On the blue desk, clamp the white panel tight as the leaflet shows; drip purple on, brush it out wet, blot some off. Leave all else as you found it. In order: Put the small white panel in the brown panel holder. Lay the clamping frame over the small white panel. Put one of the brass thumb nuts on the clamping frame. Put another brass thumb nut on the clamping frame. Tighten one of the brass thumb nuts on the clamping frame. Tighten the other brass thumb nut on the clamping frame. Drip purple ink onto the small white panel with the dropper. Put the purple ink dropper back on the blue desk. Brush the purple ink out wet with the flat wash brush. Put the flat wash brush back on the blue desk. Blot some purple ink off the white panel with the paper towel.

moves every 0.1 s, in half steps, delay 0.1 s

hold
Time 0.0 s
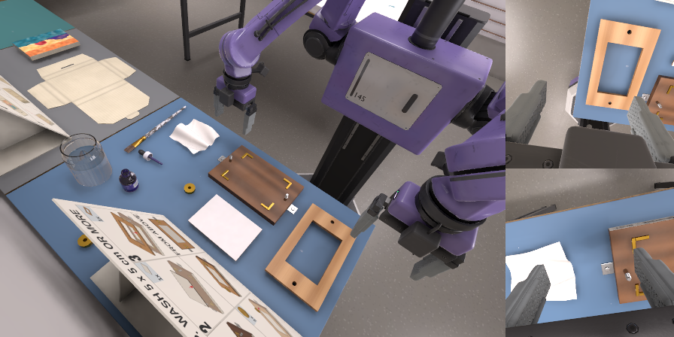C551 R501630395500600500579500439094e563523418 L567598293500600500421500561094e631529345

Re494496509
Re484490521
Re476486530
hold
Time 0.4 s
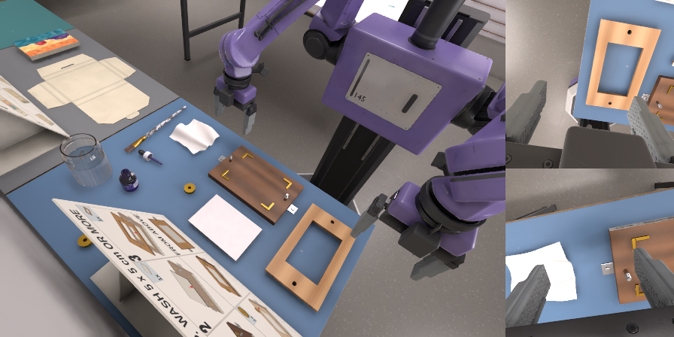C551 R501630395500600500579500439094e562523420 L567598293500600500421500561094e631529345

hold
hold
hold
B502500499
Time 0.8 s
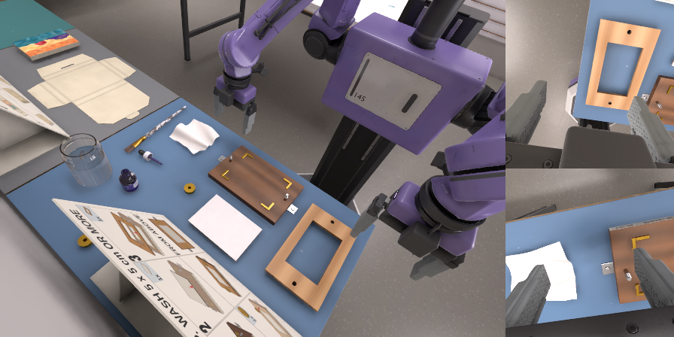C551 R501630395500600500579500439094e560521422 L567598293500600500421500561094e631529345

B512500493
B528500485
B542499477
B548499473
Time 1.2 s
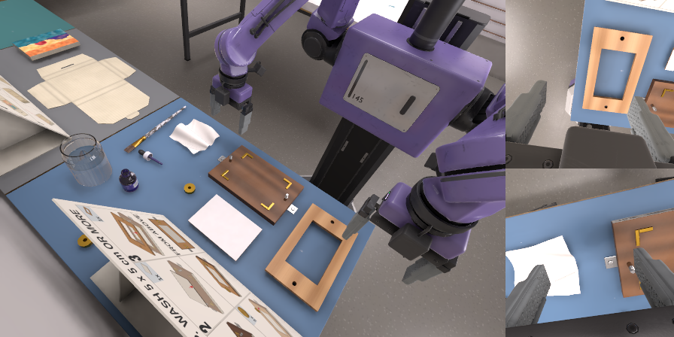C551 R497629394499600499577500437094e557521420 L560597290499600499423500563094e627529341

R494504497 B546499475
B535499482
B517500491
hold
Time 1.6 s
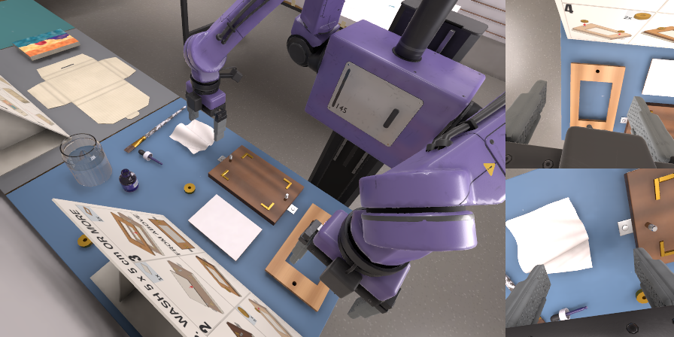C551 R483630388500600500573500432094e545521411 L538599280501600501427500568094e609529327

hold
hold
hold
hold
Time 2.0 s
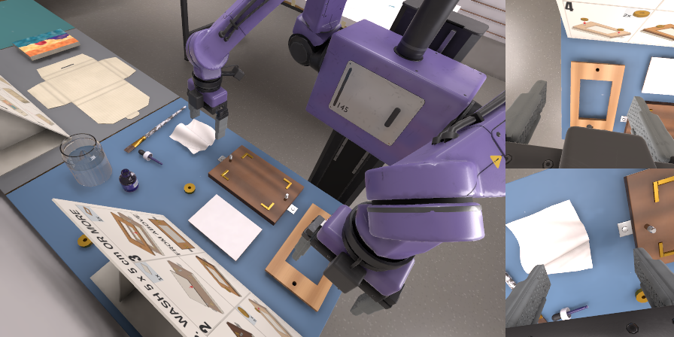C551 R484630389500600500573500432094e545521410 L540598281500600500427500568094e608529326

hold
R502498500
hold
hold
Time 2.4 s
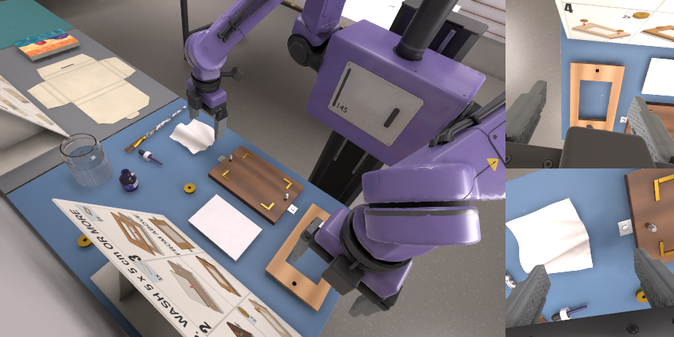C551 R484630388500600500573500432094e545521410 L540598281500600500427500568094e608529326

hold
hold
hold
R500498492500490500500 L496506509500510500500
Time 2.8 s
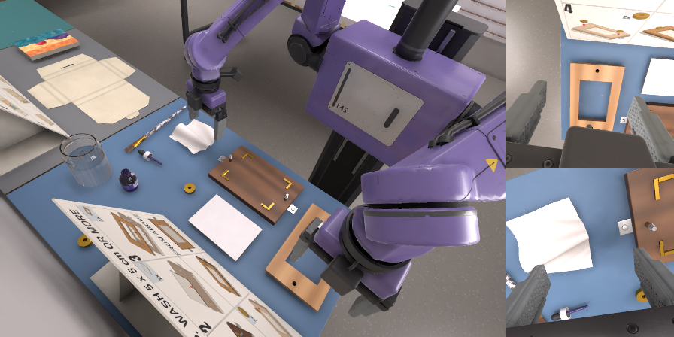C551 R483630388500600500573500432094e545521410 L540598280500600500427500568094e608529326

R500498478500478500500 L490518518500524500500
R498498457500454500500 L479536535500548500500
R498498438500434500500 L470550549500570500500
R496496424500420500500 L464560560500586500500
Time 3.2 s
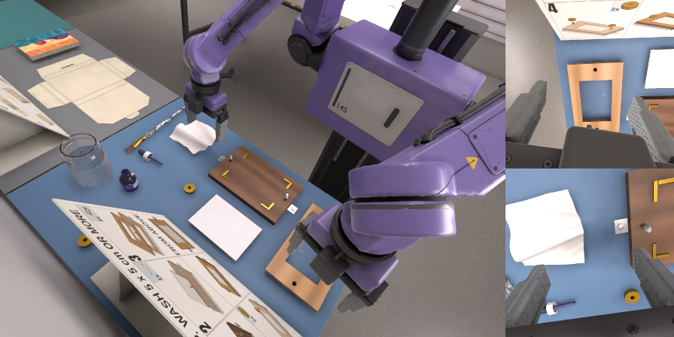C551 R483630384500600500583500445094e544521410 L538602284500600500439500580094e608530326

R496496416500412500500 L461568566500594500500
R496498414500408500500e463512489 L460570568500596500500
R497498412498406500500e462516487 L460574568500596500500
R497500412498408500500e458518484 L463574566500596500500
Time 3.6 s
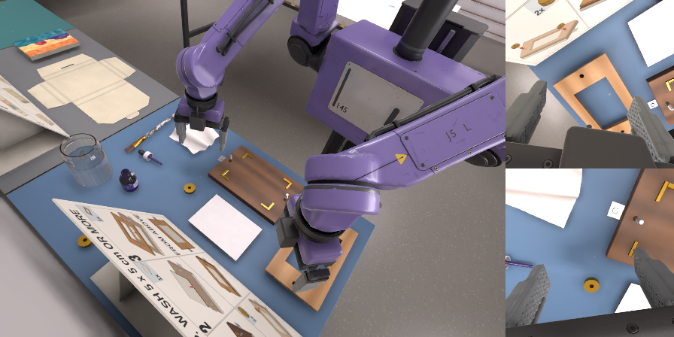C551 R483629370500600501600500493094e538523409 L531613295500600500490500599094e605532325

R497502412498408500500 L465578565500594502500
R496506414500408500500 L466580559500588502500
R496510414500408500500 L469582553502578502500
R498518416500416500500 L476572540502556500500
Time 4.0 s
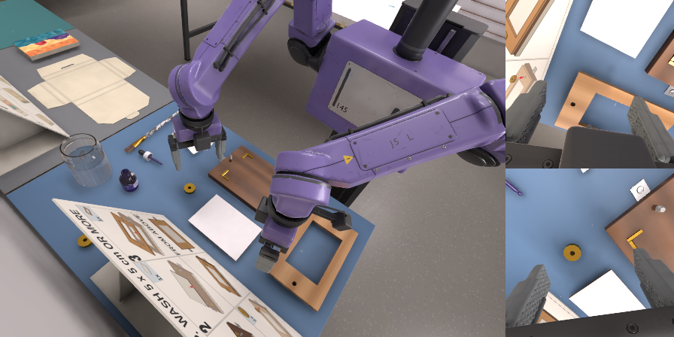C551 R482630355500600501589500547094e530526406 L525627305500600499543500590094e601537322

R497526420498428502500 L484556528500534500500
R498530436498450502500 L491532515
R498528457498470502500 L497514506
R500518478
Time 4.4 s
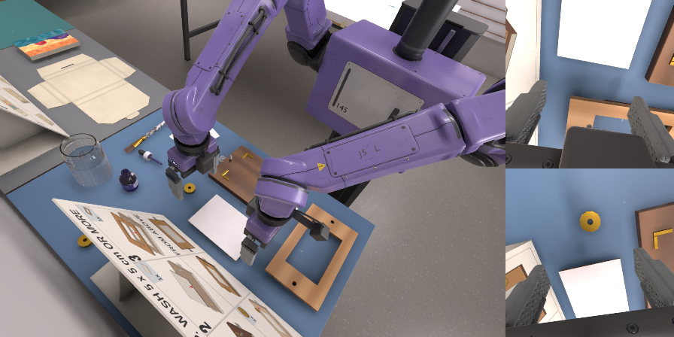C551 R482634342500600500563500578094e523533401 L522636310500600500561500580094e596542320

hold
hold
hold
R500500500
hold
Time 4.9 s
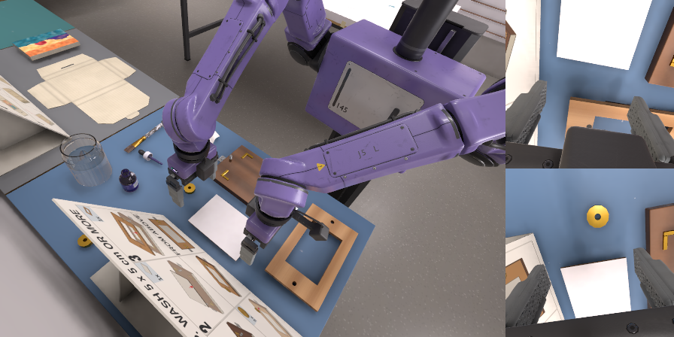C551 R482636340500600500561500580094e521535399 L522636310500600500560500580094e596542321

R500506500500500498460 L500506500502500500460
R502516498500500498460 L500516500502500500460
R502534498498500498460 L500534502502500502460
R505554497498500498480 L498554502502500502484
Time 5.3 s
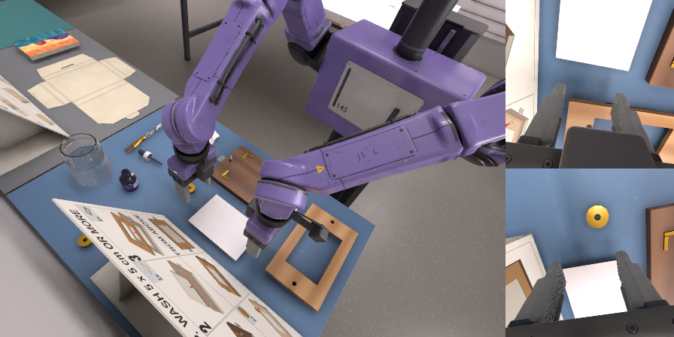C551 R482637340500600500561500580049e521535399 L522637310500600500560500580040e596543320

R505566495498500498500 L495566503
R507566493 L493566505
R508552491 L491552506
R512534492498500500500 L490534508500500502500
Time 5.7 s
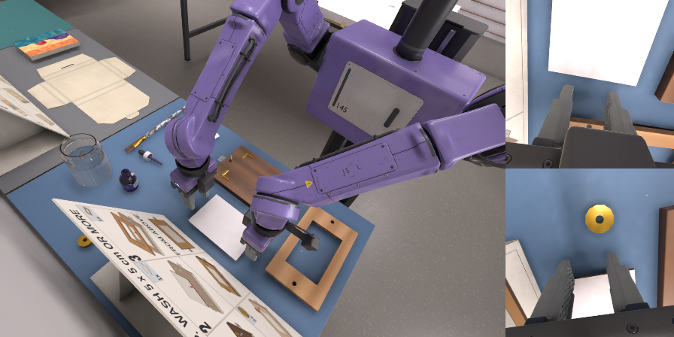C551 R483648339502600500561499580038e518540396 L521648310499600501560500580038e593547319

R512516492 L490516510
R511506494 L492504509
hold
hold
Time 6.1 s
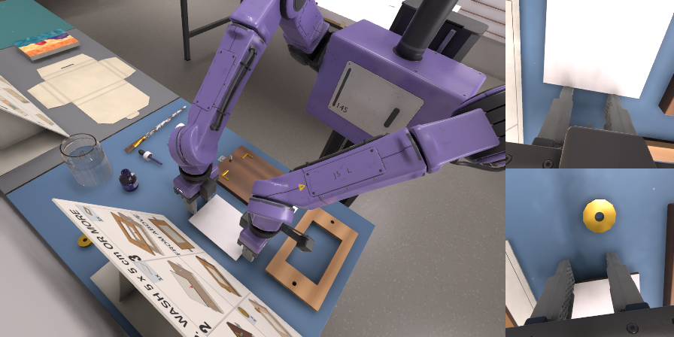C551 R484651339501600499561500580038e518542394 L520651311499600500561500580038e590550319

R509490498e510494500 L496492509
R512480502 L499480514
R519460516 L505462527
R528448532 L516446544
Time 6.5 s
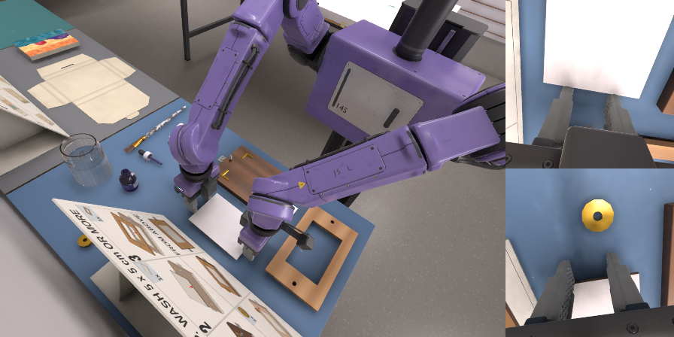C551 R485649339501600499561500580038e519541394 L520649312499600500560500580038e591549320

R539444552 L526444564
R546450568 L533448580
R552460577 L540460589
R555472582 L541470593e533452531
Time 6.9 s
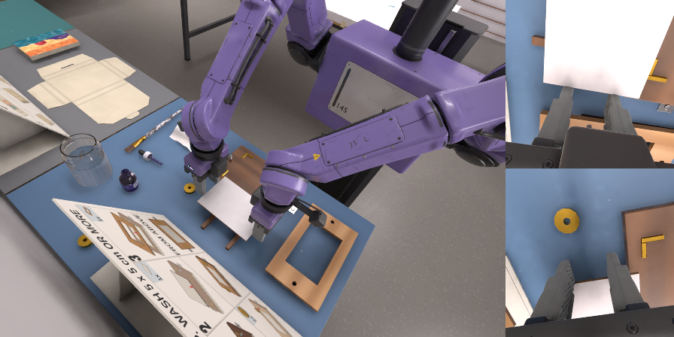C551 R490641349500600499561501580038e524532401 L525641321499600500560501580038e595541324

R557482584 L545480594
R557490584 L545488596
R556500580 L541498592
R551508575e526476544 L539506585
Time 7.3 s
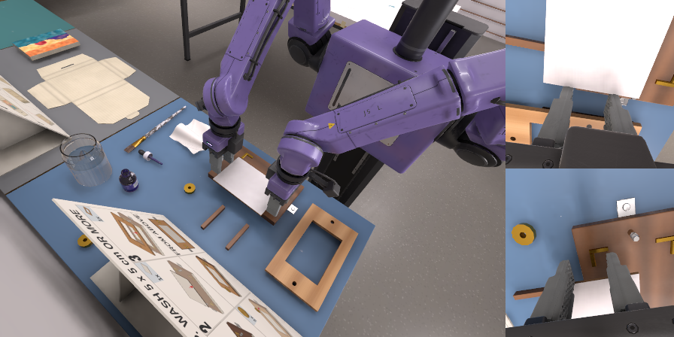C551 R498638363500600499561501580038e530524412 L534638336499600500560501580038e600533330

R540512557 L528510567
R530512536 L517512548
R519508518 L505508527
hold
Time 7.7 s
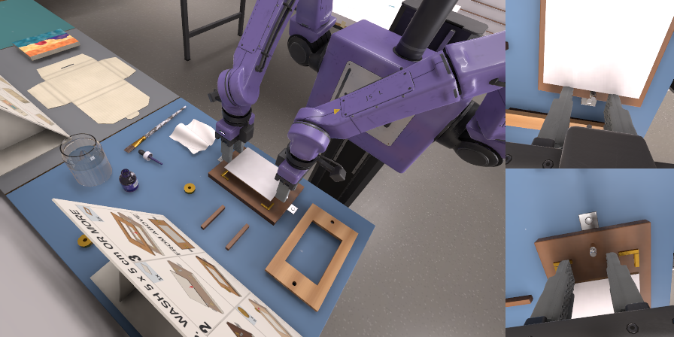C551 R503640373501600499560501580038e534520418 L539640346500600500560500580038e602530336

R506502499 L494498509
hold
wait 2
R505506495 L493504507
R505514497 L493510507
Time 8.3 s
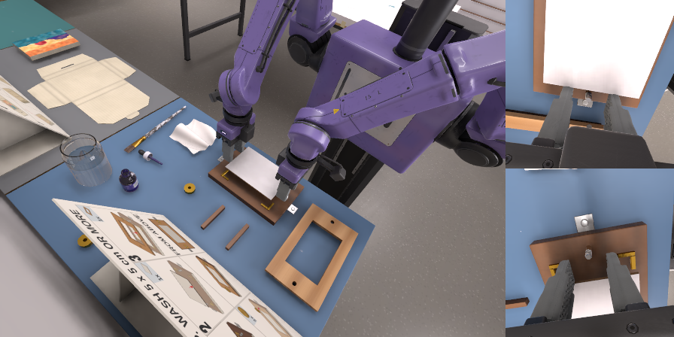C551 R504640374501600499560500580038e534520418 L539641347500600500560500580038e601530336

R505526497 L492522509
R503536496498498498500 L492532509
R505538497 L492534509
R505534497 L492530509
